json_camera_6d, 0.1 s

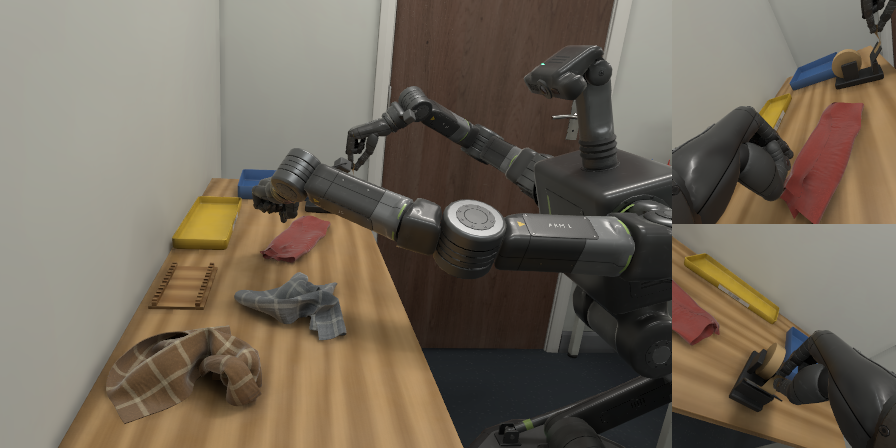R 48 -156 1429, -29 91 31, -96 -28 -7, 0, tips 15 41 124, 16 53 126, 6 45 63, -10 43 56, -22 42 51. L -111 -12 1126, -5 72 69, 47 62 -62, 0, tips 21 -44 80, 17 -48 125, 6 -44 75, -10 -40 66, -22 -38 60. Base. Camera 1231, 6 -95 -32
{"right": {"position": [0.048, -0.156, 1.429], "rotation": [-0.021, 0.314, -0.949, -0.958, -0.279, -0.072], "gripper": 0.000, "thumb": [0.015, 0.041, 0.124], "index": [0.016, 0.053, 0.126], "middle": [0.006, 0.045, 0.063], "ring": [-0.010, 0.043, 0.056], "little": [-0.022, 0.042, 0.051]}, "left": {"position": [-0.111, -0.012, 1.126], "rotation": [0.881, -0.295, 0.369, 0.470, 0.623, -0.625], "gripper": 0.000, "thumb": [0.021, -0.044, 0.080], "index": [0.017, -0.048, 0.125], "middle": [0.006, -0.044, 0.075], "ring": [-0.010, -0.040, 0.066], "little": [-0.022, -0.038, 0.060]}, "base": [0.000, 0.000, 0.000]}

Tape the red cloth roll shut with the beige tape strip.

{"right": {"position": [0.041, -0.158, 1.428], "rotation": [-0.021, 0.320, -0.947, -0.978, -0.205, -0.048], "gripper": 0.000, "thumb": [0.017, 0.063, 0.115], "index": [0.021, 0.031, 0.116], "middle": [0.006, 0.045, 0.063], "ring": [-0.010, 0.043, 0.056], "little": [-0.021, 0.041, 0.051]}, "left": {"position": [-0.110, -0.012, 1.126], "rotation": [0.881, -0.296, 0.368, 0.470, 0.623, -0.625], "gripper": 0.000, "thumb": [0.022, -0.044, 0.080], "index": [0.017, -0.047, 0.125], "middle": [0.006, -0.043, 0.075], "ring": [-0.010, -0.040, 0.067], "little": [-0.022, -0.038, 0.060]}, "base": [0.000, 0.000, 0.000]}
